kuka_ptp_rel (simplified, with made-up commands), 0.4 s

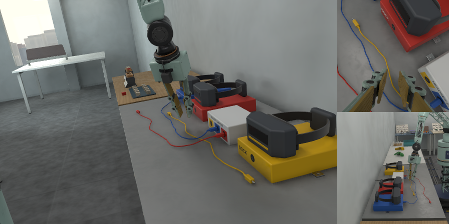R joints 40 56 104 -117 -1 -65, 712 -560 86, 27 -20 -94, -60 -80 0, 30. Torso joints 226. Camera -330 -309 430, 94 -17 -30, -22 -97 -14

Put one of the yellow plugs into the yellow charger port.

PTP_REL {A1 0.29, A2 1.10, A3 -2.63, A4 8.33, A5 -4.31, A6 -15.46}
